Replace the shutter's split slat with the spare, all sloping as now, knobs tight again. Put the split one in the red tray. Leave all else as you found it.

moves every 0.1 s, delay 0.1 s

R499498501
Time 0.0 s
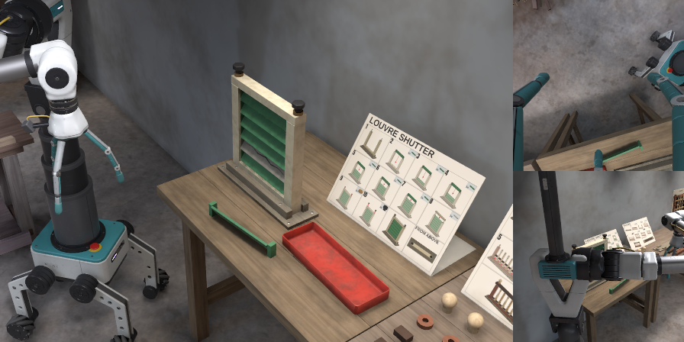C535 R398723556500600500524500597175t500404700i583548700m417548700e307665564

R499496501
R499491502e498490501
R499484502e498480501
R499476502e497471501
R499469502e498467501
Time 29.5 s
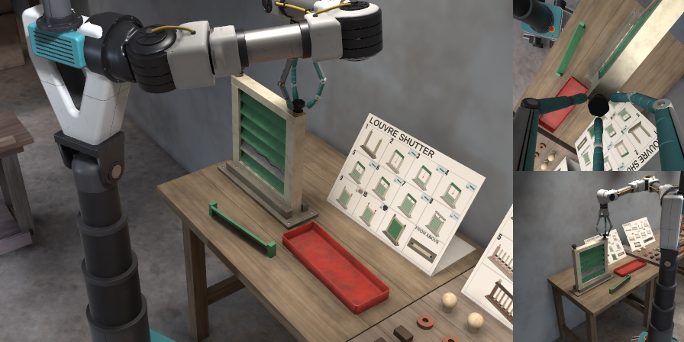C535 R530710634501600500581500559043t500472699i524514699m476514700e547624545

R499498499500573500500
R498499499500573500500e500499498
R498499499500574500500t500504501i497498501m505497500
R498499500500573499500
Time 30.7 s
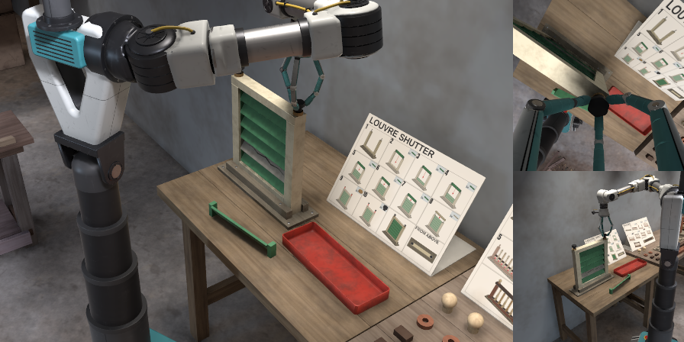C535 R530711634500600500565500424029t500479699i518510699m483511699e547622545

R498498499500455500500
R498498499500437500500e500501498
R499498499500430500500
R498498499500428500500t500513496i485490494m518490493
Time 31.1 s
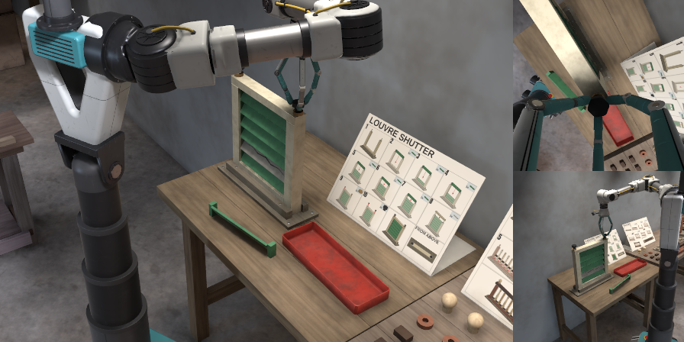C535 R530711634500600500593500464029t500479699i518511699m482510699e547623545

R498498499500427500500e501503497
R499498499500427500500t500514496i484490494m519489493
R499498499500427500500i483489494e500500499
R498498500500427500500
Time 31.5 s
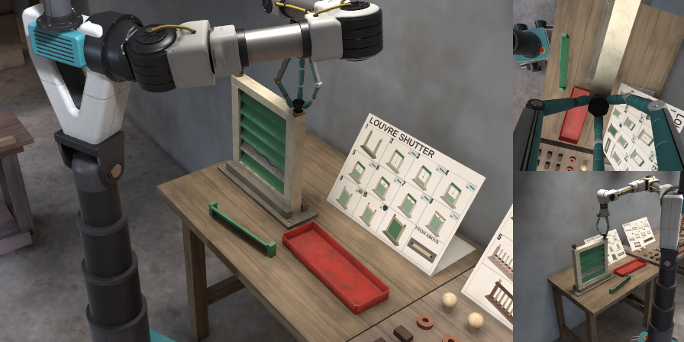C535 R530711634500600500590500545028t500479699i518511699m483510699e547624545

R498498500500427500500
R498498499500426500500e500502499
R499498499500426500500
R498498499500427500500
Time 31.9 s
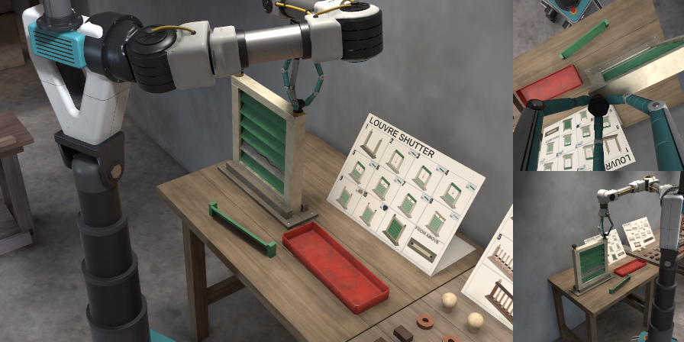C535 R530711634500600500527500596028t500479699i518511699m482510699e547624545

R498498499500427500500t500515495i481489493m520488492e500501500
R498498499499427500500i481488493
R498498500500427499500t500516495i481488492m521487491
R498498500500427500500i481487492m522487491
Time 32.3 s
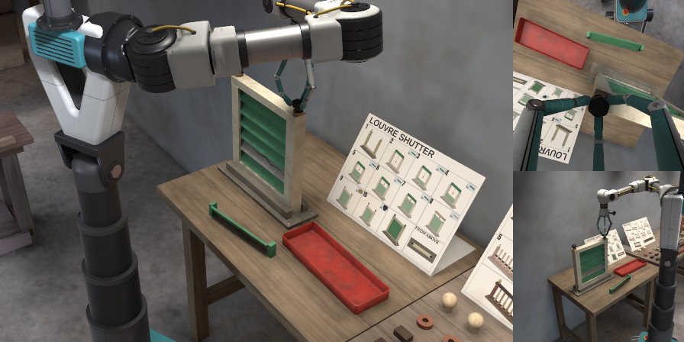C535 R530711634500600500447500585028t500480699i518511699m482511699e547624545

R498498499500427500500e500501499
R499498499500426500500t500517495i480487492m523487491
R498498500500426499500
R498498499500427499500i479486491m524486490e500501499
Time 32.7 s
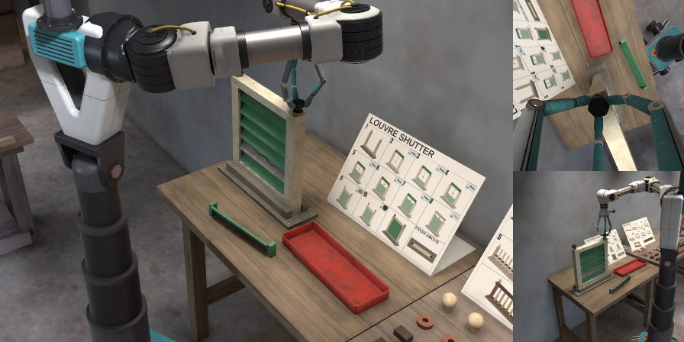C535 R530711634500600500402500518028t500480699i518511699m482510699e547625545

R498498499500427499500
R498498499500427500500
R499499499499427500500e500500500
R499499499499427500500
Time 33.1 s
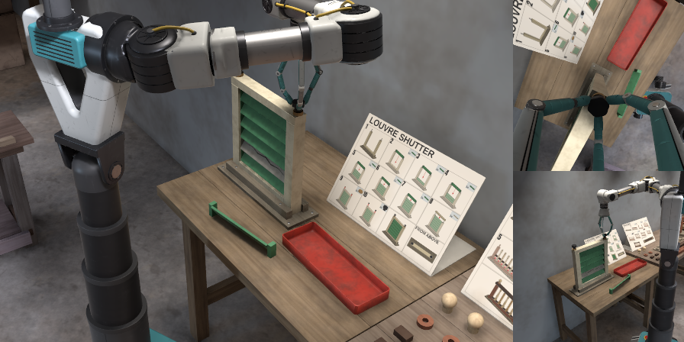C535 R530710634500600500420500439028t500479699i517510699m482510699e547625544

R499499500500427500500
R498499499500426500500
R499498499500430500500t500514496i484490494m518490493e500501498
R498498499500450500500t500505499i495496498m506496498
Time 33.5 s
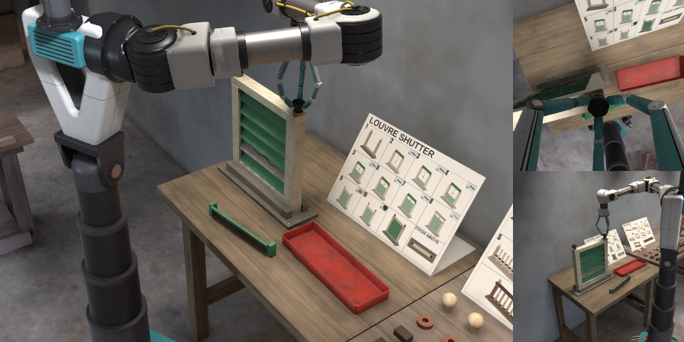C535 R530710634500600500491500400028t500479699i517510699m482510699e547626545

R498498500500476500500t500499500i501500500m499500500
R498498499500512500500t500499500i501501500m499501500
R498498499500542499500t500498500i501501500m499501500
R498498500500562499500t500498500i502501500m498501500e500499499
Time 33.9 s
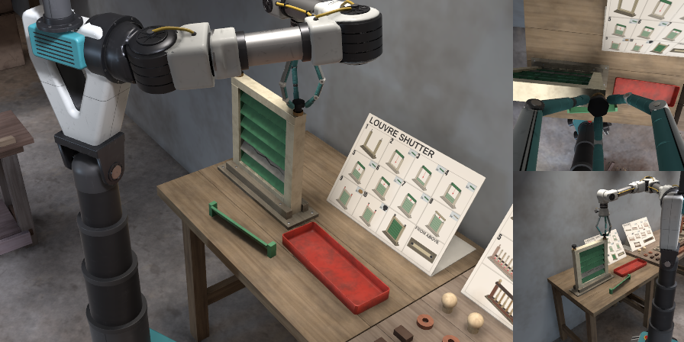C535 R530710634500600500512500401032t500477699i519511699m480511699e547625545

R498498500500570499500t500496500i504502500m496502500
R499498500501572500500t500496500i504502500m496502500
R499499500501573500500m497502500e500499499
R499499499500573500500
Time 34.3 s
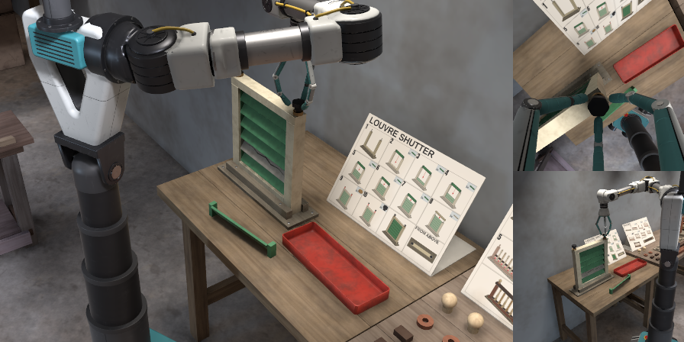C535 R530710634500600500439500421041t500473699i523514699m477513699e547625545

R498499500500573500500
R498499500500573500500
R498499500500573500500e500500499
R499498499500573500500
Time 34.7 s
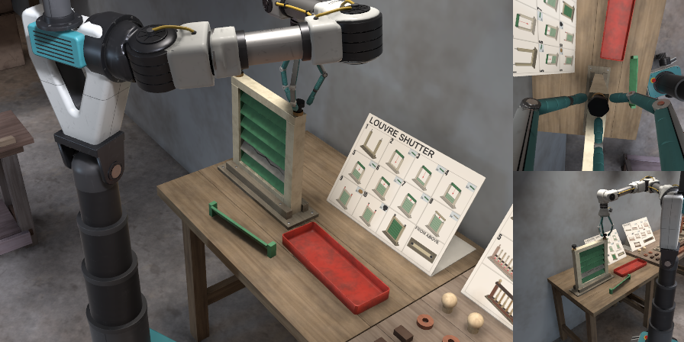C535 R530710634500600500400500492043t500472699i524514699m476514699e547625545

R498498499500573500500e500498498
R498498500500573500500
R498499500500574500500e500499498
R498499500500574500500
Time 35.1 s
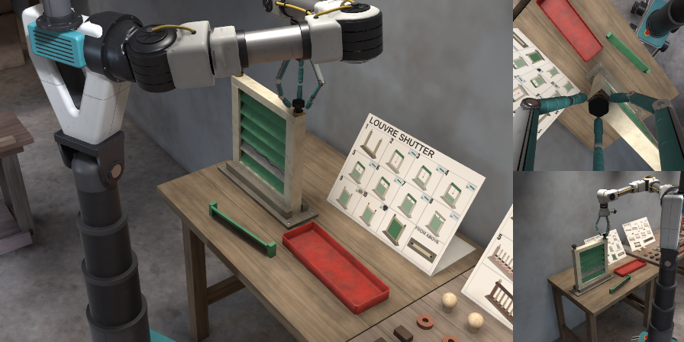C535 R530710634500600500427500568043t500472699i524514699m476514699e547624545

R498499500500573500500e500499498
R498499499500573500500
R498499499500573500500e500499498
R498499499500573500500
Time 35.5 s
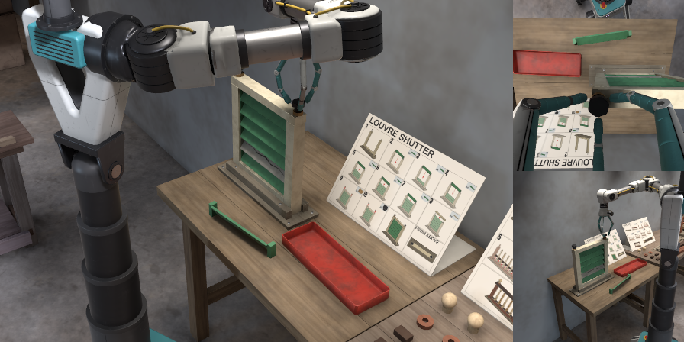C535 R530710634500600500501500600043t500472699i524514699m476514699e547624545

R499499500500573500500e500499498
R499498500500573499500
R499498500500573499500e500498498
R498498500500573500500
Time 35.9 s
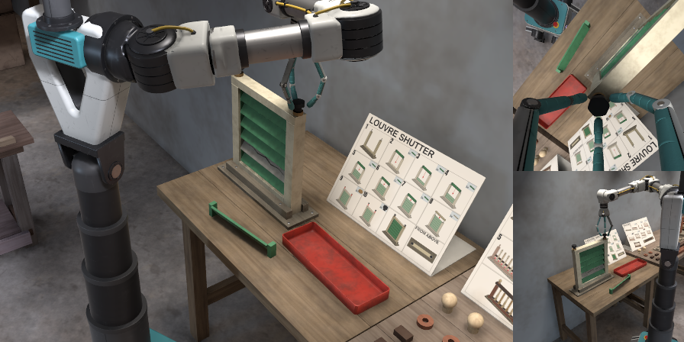C535 R530710634500600500575500566043t500472699i524514699m476514699e547624545

R498499500501573500500e500499497
R498499499501573500500
R498499499500573500500t500502500i499499500m502499500e500498497
R498499499500573500500t500504500i497498500m504498500
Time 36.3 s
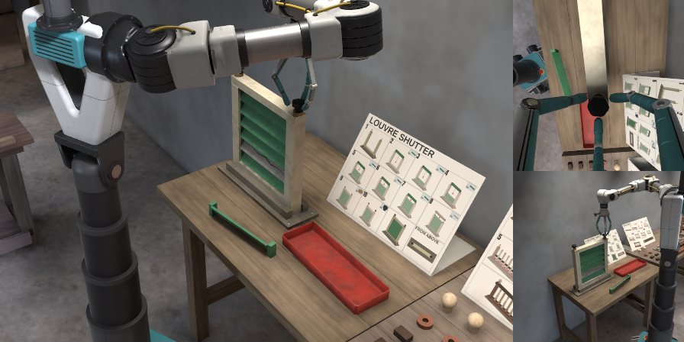C535 R530710634500600500599500490043t500472699i524514699m476514699e547623545

R498499500500570500500t500504500
R499499500500550499500t500504500i497498500m504498500
R499498499500528499500t500504500i497498500m504498500
Rt500504500
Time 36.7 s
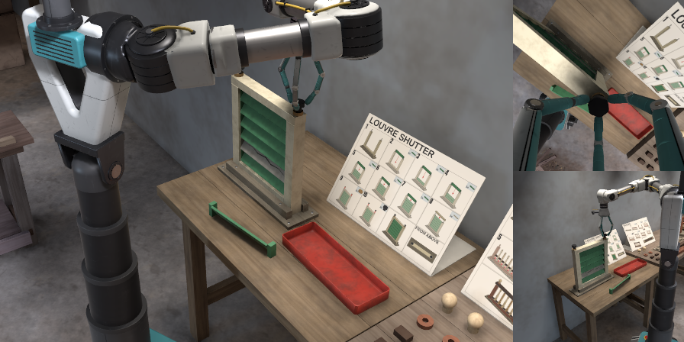C535 R530710634500600500569500427034t500477699i520512699m480512699e547623545

R498498499500503500500t500500501i501501501m500499500
Rt500507498i492496498m508494497
R499499500t500515495i483490494m517489493
R499499500500488500500t500520492i476486490m524486490e500498498
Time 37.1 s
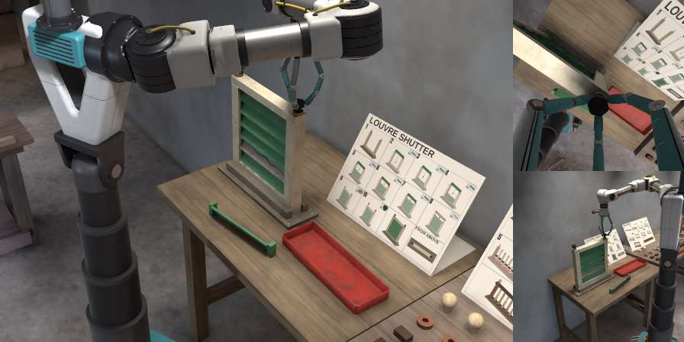C535 R530710634500600500565500424030t500478700i519511699m482510699e547623545

R498499500500465500500t500519493i478487491
R498498500500445500500t500518494
R498498499500433500500e500501499
R499498499500429500500
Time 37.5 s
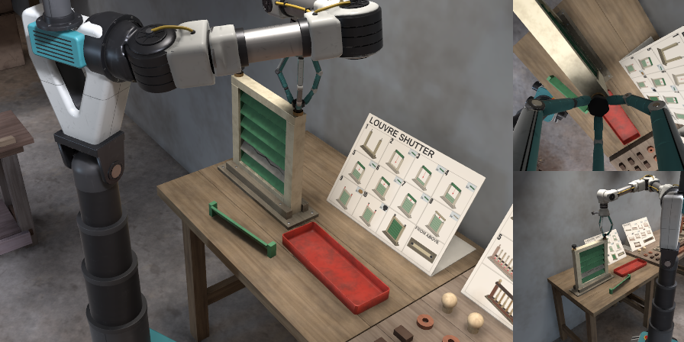C535 R530710634500600500589500455028t500480698i517511698m482510699e547623545

R498498499500427500500
R499498499500426500500e500501499
R499498499500426500500
R498498500500427500500
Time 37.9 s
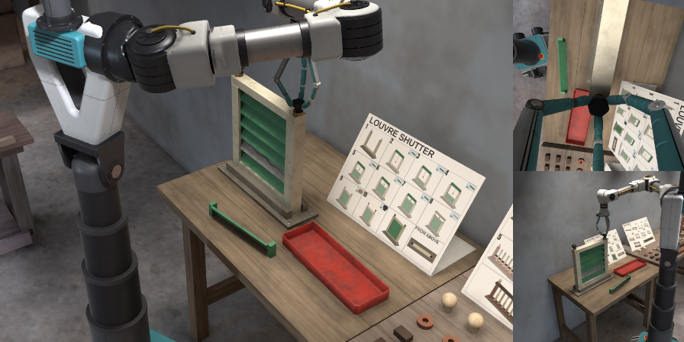C535 R530710634500600500594500535028t500479698i518511698m483510699e547623545

R498499499500427500500i480486492m523487491
R498499499500427500500e500502500
R498498500500427500500
R498498500499427500500
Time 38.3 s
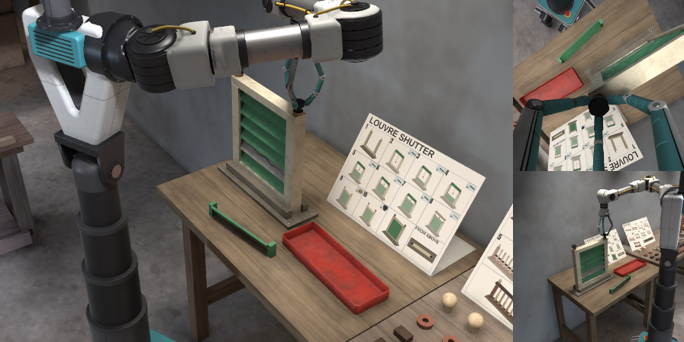C535 R530710634500600500537499593028t500480698i518511698m483510699e547624544

R498499500499426500500e500501500
R498499499499426500500
R498499499500426500500
R499499499500427500500e500502499
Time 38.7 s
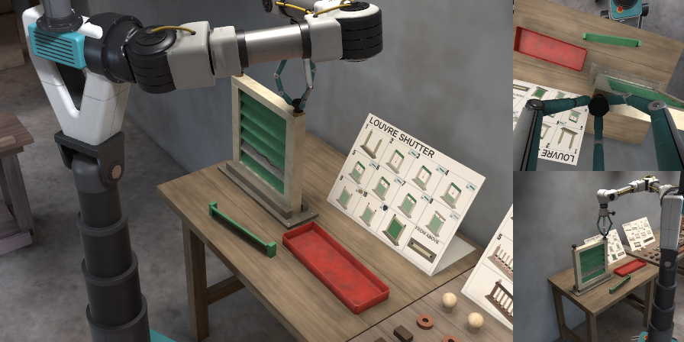C535 R530710634500600500456500590028t500480698i518511698m482510699e547624545

R499499499500427500500
R498499499500427500500
R498499499500427500500e500502500
R498499499500427499500
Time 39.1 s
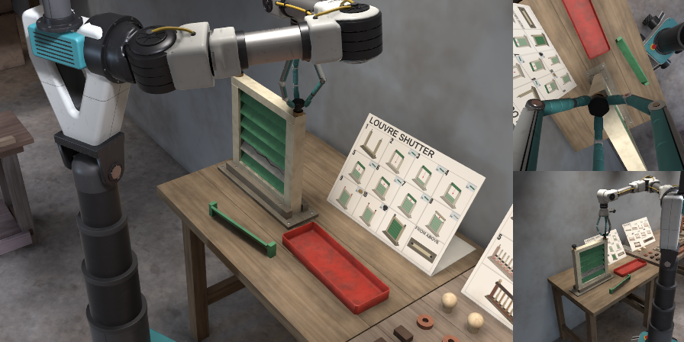C535 R530710634500600500404500528028t500480698i518511698m482510699e547625544

R498499499500426499500i480485492
R498499499500426499500e500500500
R499499499500426500500
R499499499500427500500
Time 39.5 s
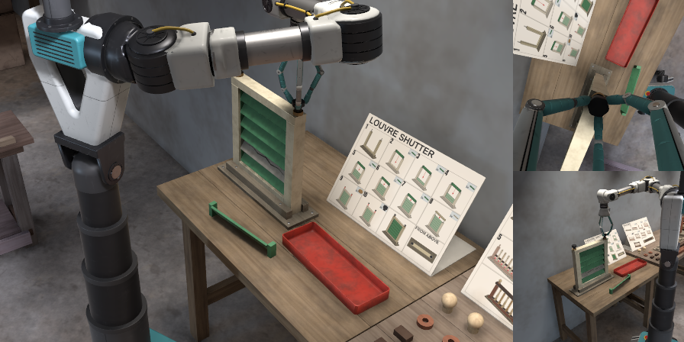C535 R530710634500600500415500447028t500479698i518510698m482510699e547625544

R499499499500427500500
R499499499500427499500e500502500
R499499500500427499500
R499499500500439499500t500509497i490492496m512494496
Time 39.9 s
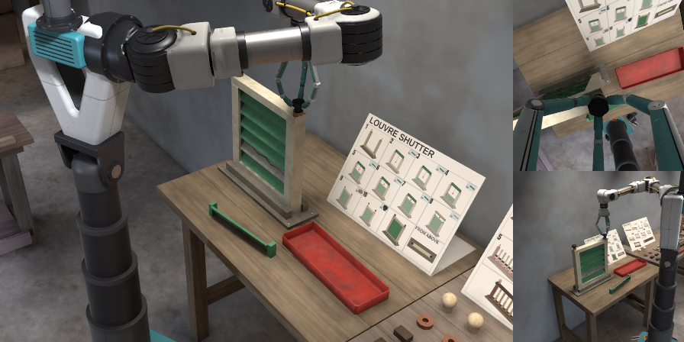C535 R530710634500600500482500402028t500479698i518510698m482510699e547626544

R499498500500461500500t500499500i500500501m500500501
Ri501500500m499500500
Rt500499500i501501500m499501500
Rt500499500i502501500m499501500
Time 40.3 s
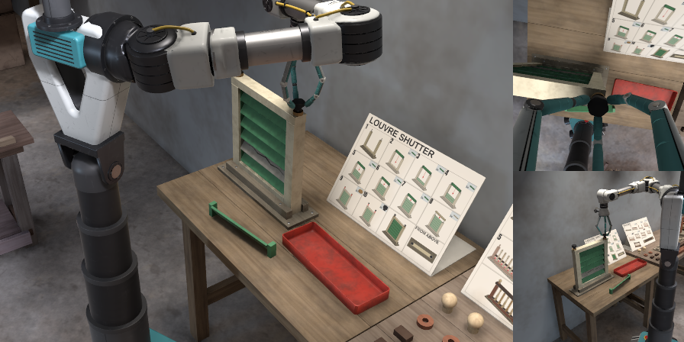C535 R530710634500600500525500403032t500477699i519511699m480510699e547626545

Rt500498500i503501500m499502500
R498499499t500497500i503501500m498502500
Rt500498500
Rt500498500i502501500m497501500
Ri502501500m498501500
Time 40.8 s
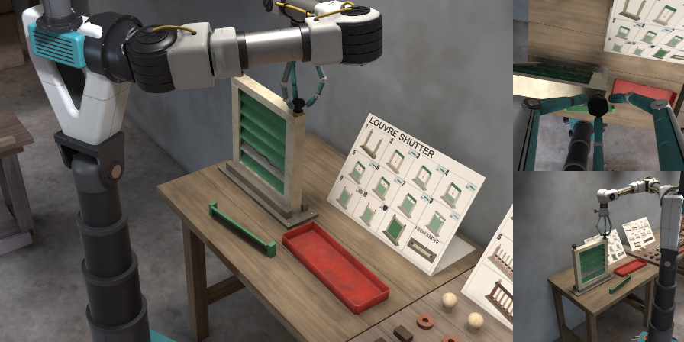C535 R530710634500600500526500403038t500474699i522513699m478513699e547626544

R498498500500511500500t500498500
R498498500500532500500t500499501m499501500e500498498
R498498500500551500500t500499501
R498499500500562499500
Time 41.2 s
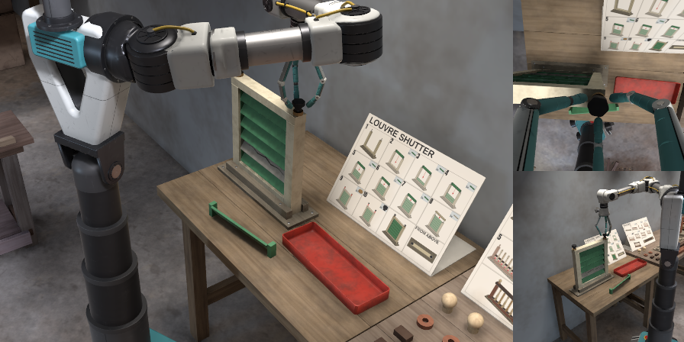C535 R530710634500600500507500400042t500472699i524514699m476514699e547626545

R498499499500566499500e500499498
R498499499500567500500
R499498500500567500500
R499498500500567500500e500499499
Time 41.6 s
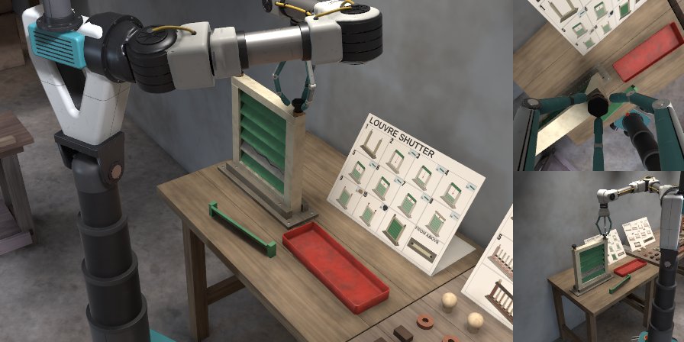C535 R530710634500600500437500422043t500472700i524514699m476514699e547625545

R499499500500567500500
R498499500500567500500
R498499499500567499500e500499498
R498498499500568499500
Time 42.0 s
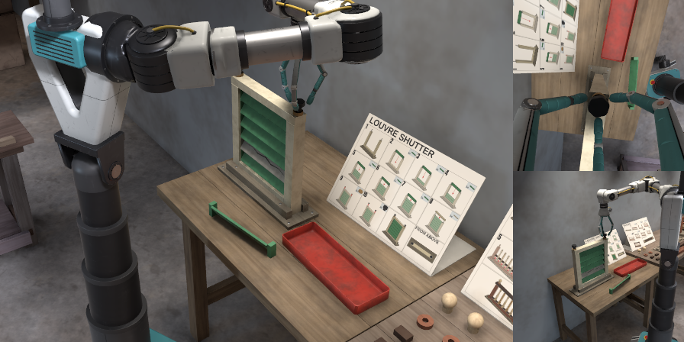C535 R530710634500600500401500487043t500472700i524514699m476514699e547625545

R498498500500568500500
R498499500500568500500e500499499
R498499500500567500500
R498499500500567500500
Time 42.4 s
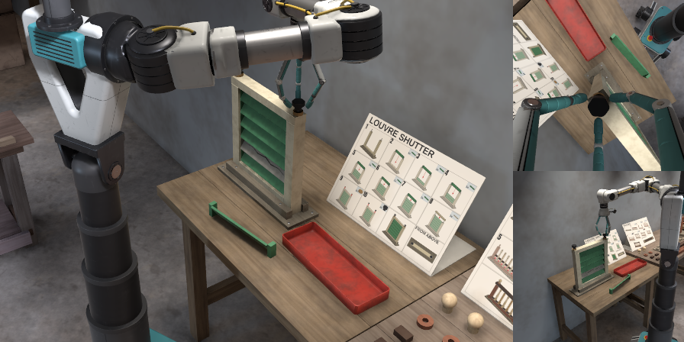C535 R530710634500600500420500560043t500472700i524514699m476514699e547625545

R498499499500567500500t500505500i497498501m504498500e500499498
R499499499500568500500
R499499499500556500500t500505500i496498500m504498500
R498499500500536500500t500505500i495497500m504498500
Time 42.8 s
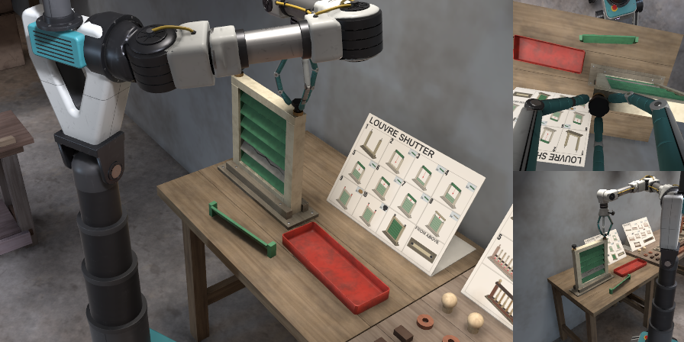C535 R530710634500600500484500599035t500477700i521512700m479512699e547624545

Rt500501500i498499500m501500500
Rt500506498i492496498m507496498
Rt500512496i484492494m514491495
Rt500518494i477488491m521486492
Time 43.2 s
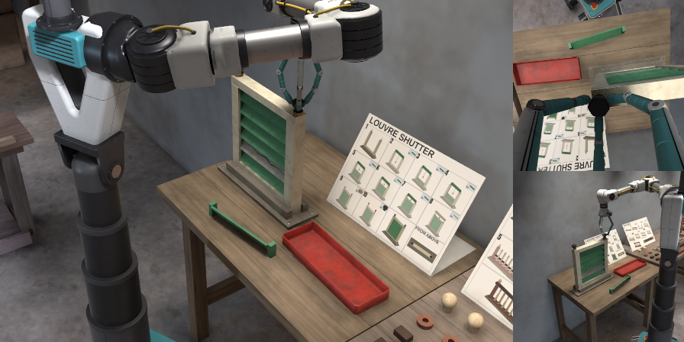C535 R530710634500600500506500600031t500479699i520510700m481512699e547624545

Ri477488491m521486492
R499497500
R499496500500496499500
R499496500500477499500t500514496i482491494m517489494e500498497
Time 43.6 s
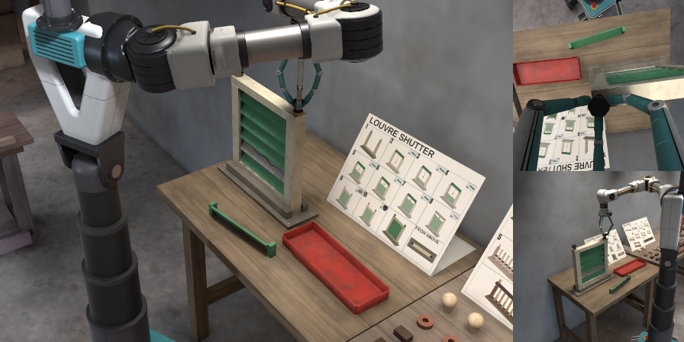C535 R530710634500600500505500600029t500480699i518510699m482511699e547624545

R498496500500455500500i480490493m518489493e500499498
R499496500500439500500t500517495i479488492m521488492e500499498
R499496500500431500500t500518494i477486491m524487491e500500498
R499496500500429500500i478486491
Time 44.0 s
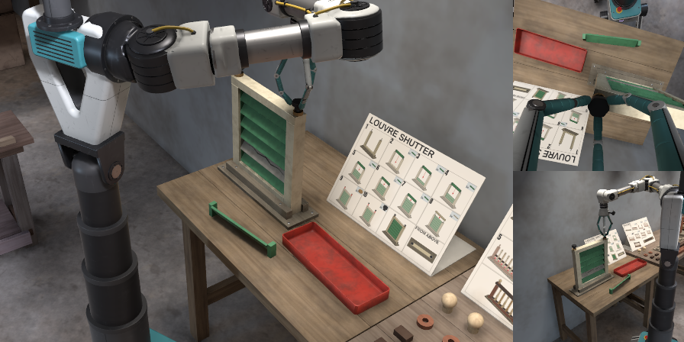C535 R530710634500600500458500591029t500480699i518511699m481510699e547624545

R498496500500428500500
R498496500500428500500i478485491
R498497500500428500500e501501496
R498497500500428500500
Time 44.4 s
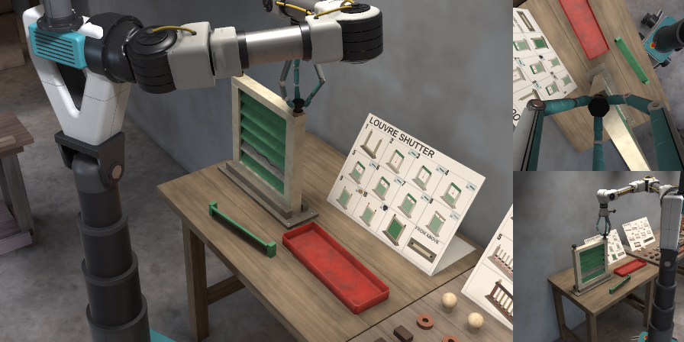C535 R530710634500600500405500531029t500480699i518511699m481510699e547625545

R498497500500428500500
R498497500500428500500e500501498
R498497499500428500500
R498497499500428500500
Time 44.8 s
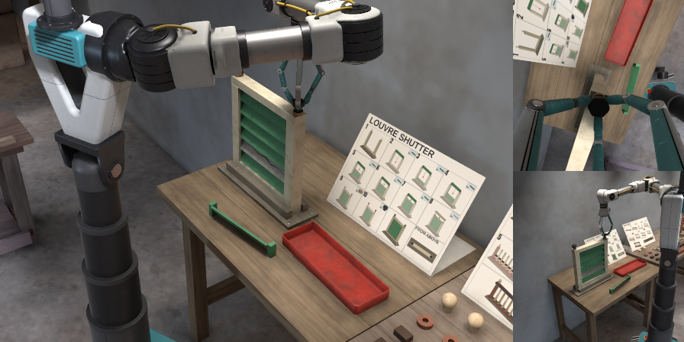C535 R530710634500600500412500452029t500480699i518511699m481510699e547625545

R498497499500427500500m524488490e500500498
R498497499500427500500
R498499499500431500500
R498498500500451500500
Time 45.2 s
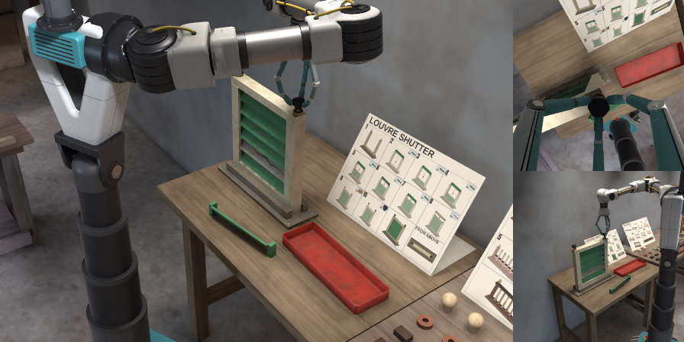C535 R530709634500600500476500403028t500480699i518510699m482511699e547625545

R498497499500473500500
hold
R498497499
hold
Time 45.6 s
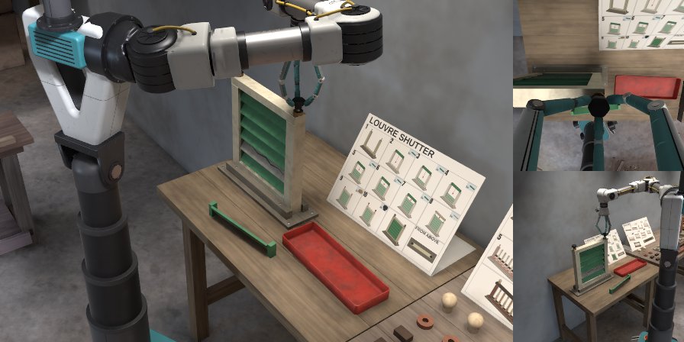C535 R530709634500600500509500400028t500480699i518510699m482511699e547625544

hold
hold
R498494500
R497489500
R488483501
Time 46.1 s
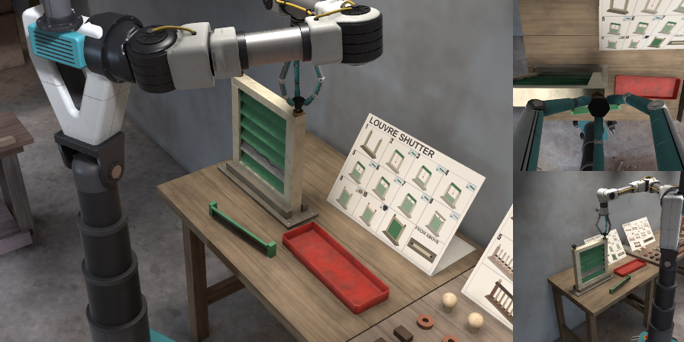C535 R530708634500600500509500400028t500480699i518510699m482511699e547625544

R478483501
R464499502e499496509
R453519503e499501516
R448535505
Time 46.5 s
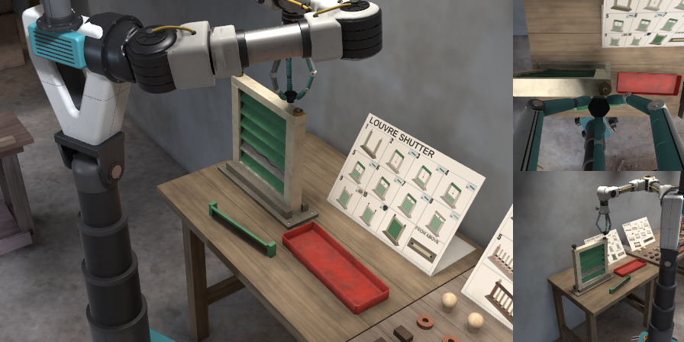C535 R522705634500600500509500400028t500480699i518510699m482511699e547623546

R448543506
R451548507
R453550509
R456552511
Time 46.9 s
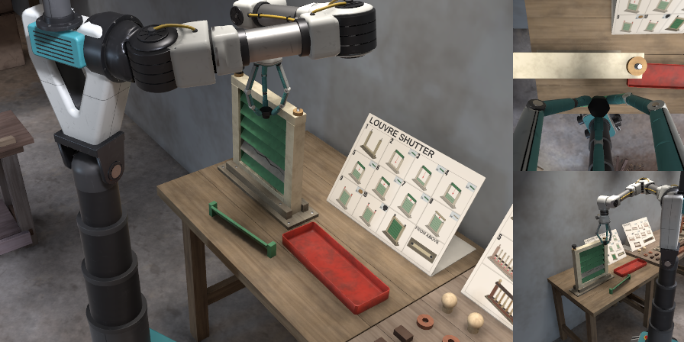C535 R506720637500600500509500400028t500480699i518510699m482511699e546627556

R458554512e492526536
R460555512
R461555513
R461555513
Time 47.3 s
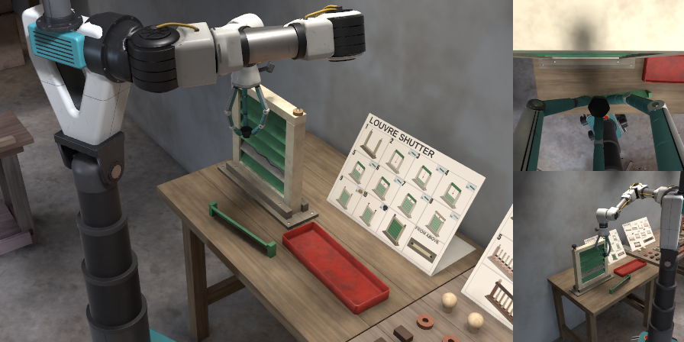C535 R493738641500600499508499400028t500480699i518510699m482511699e543635569

R461555513
R460556513
R460556513
R460555513t500517495m523486491
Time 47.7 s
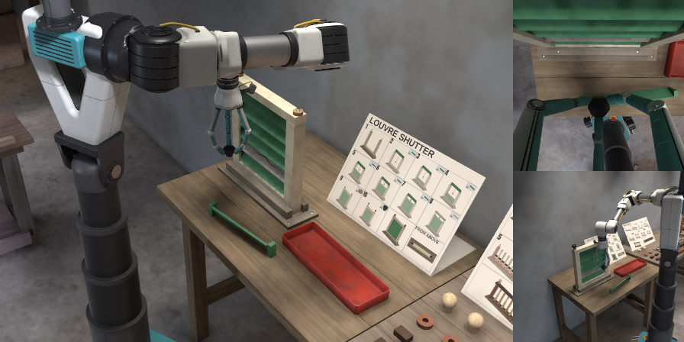C535 R481757646500600499509499400028t500480699i518510699m482511699e537647581

R461555513
R461555512
R462556512e468539525
R464555512
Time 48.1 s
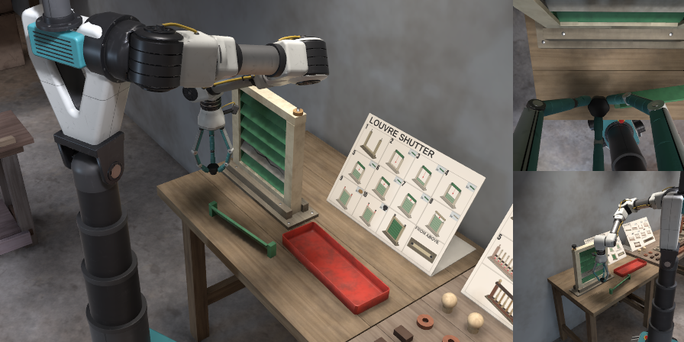C535 R468775650500600499508499400028t500480699i518510699m482511699e528661592

R469555510
R479550507
R488543503
R495532501
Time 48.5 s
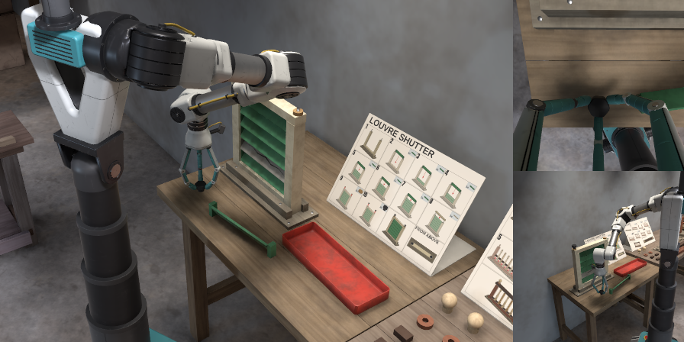C535 R459793653500600499509499400028t500480699i518510699m482511699e517673599

R498522499t500513496i482490493m518490493
R499512499t500504499i494496498m506496498
Rt500499500i501500500m499500500
R499501500t500499500i501500500m499501500
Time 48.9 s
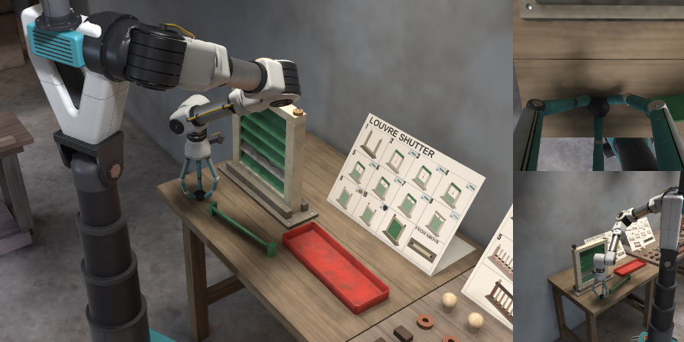C535 R458801653500600500509500400030t500479699i518511699m481511699e513679599

Rt500498500i502501500m499501500
Rt500498500i502501500m499501500
Rt500494500i505503500m496503500
Rt500491500i507504500m493504500
hold
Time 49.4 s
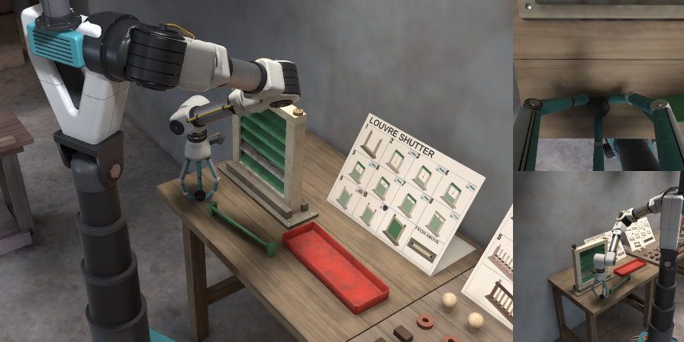C535 R458801654500600500509500400040t500474699i523513699m477513699e513679599

Ri504502500
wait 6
R499500499
hold
hold
